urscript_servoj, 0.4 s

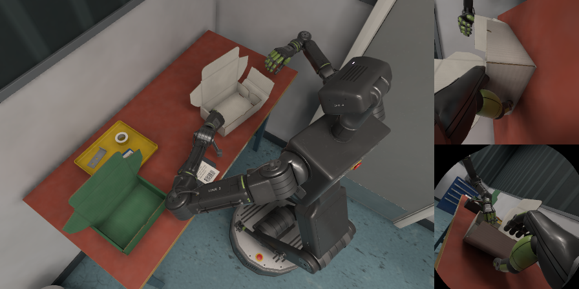R joints 48 34 -12 48 115 -108 -86, 503 -269 1001, -4 70 -71, -4 71 70, 60, tips 15 9 124, 21 84 126, 4 84 126, -13 84 121, -28 87 109. L joints 48 55 -71 112 55 -24 -40, 492 118 906, 66 -10 -75, -3 99 -15, 5, tips 13 -39 123, 20 -57 125, 4 -60 124, -13 -61 121, -28 -67 109. Torso joints 456. Base. Camera -99 580 1969, 39 -33 -86, -61 -79 3
servoj([0.8351, 0.6004, -0.2138, 0.8412, 2.0087, -1.8879, -1.5044]) # right
rq_move(96) # right
set_thumb([0.015, 0.009, 0.124]) # right
set_index([0.021, 0.084, 0.126]) # right
set_middle([0.004, 0.084, 0.126]) # right
set_ring([-0.013, 0.084, 0.121]) # right
set_little([-0.028, 0.087, 0.109]) # right
servoj([0.8409, 0.9657, -1.2453, 1.9593, 0.9606, -0.4153, -0.6965]) # left
rq_move(241) # left
set_thumb([0.013, -0.039, 0.123]) # left
set_index([0.020, -0.057, 0.125]) # left
set_middle([0.004, -0.060, 0.124]) # left
set_ring([-0.013, -0.061, 0.121]) # left
set_little([-0.028, -0.067, 0.109]) # left
set_torso([0.456])
set_base([0.000, 0.000, 0.0000])

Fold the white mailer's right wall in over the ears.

servoj([0.7991, 0.5374, -0.2262, 0.7277, 1.9624, -1.8757, -1.6499]) # right
rq_move(95) # right
set_index([0.022, 0.085, 0.126]) # right
servoj([0.8019, 0.9527, -1.2492, 1.9332, 0.9018, -0.3867, -0.7023]) # left
rq_move(255) # left
set_thumb([0.017, -0.052, 0.119]) # left
set_index([0.020, -0.049, 0.122]) # left
set_ring([-0.012, -0.060, 0.121]) # left
set_base([0.000, 0.000, 0.0003])
